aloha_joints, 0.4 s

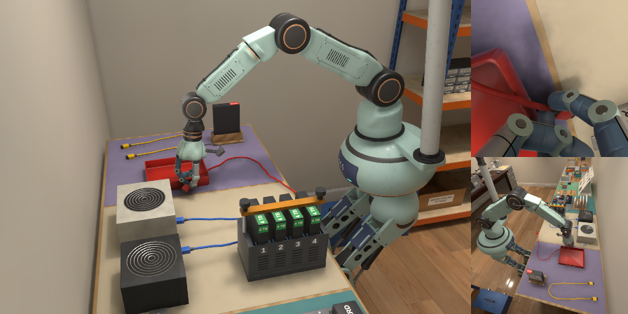R joints -3 44 76 9 43 -47, 613 56 34, 13 12 -99, 71 68 17, 16, tips 0 28 102, 9 2 145, -10 2 145. Torso joints 239. Base. Camera 693 1175 757, -17 -85 -49, -98 21 -2
[-0.045, 0.774, 1.324, 0.152, 0.752, -0.823, 0.11, 0.000, 0.028, 0.102, 0.009, 0.002, 0.145, -0.010, 0.002, 0.145, 0.239, 0.000, 0.000, 0.000]

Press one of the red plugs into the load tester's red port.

[-0.087, 0.672, 1.473, 0.128, 0.583, -0.612, 0.19, 0.000, 0.029, 0.103, -0.018, -0.002, 0.128, 0.018, 0.000, 0.128, 0.239, 0.000, 0.000, 0.000]
